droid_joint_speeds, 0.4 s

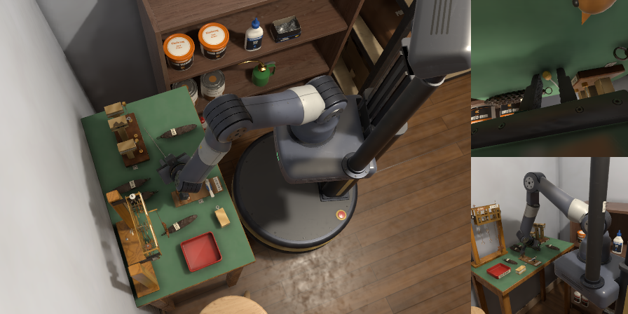R joints -23 66 87 -70 47 -38, 544 40 776, 34 -60 -72, 87 50 -1, 25. Torso joints 521. Camera 419 605 2236, -7 -36 -93, -100 9 4

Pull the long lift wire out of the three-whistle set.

[0.00, -0.09, 0.04, 0.04, 0.02, -0.07, 0.76, 0.000]
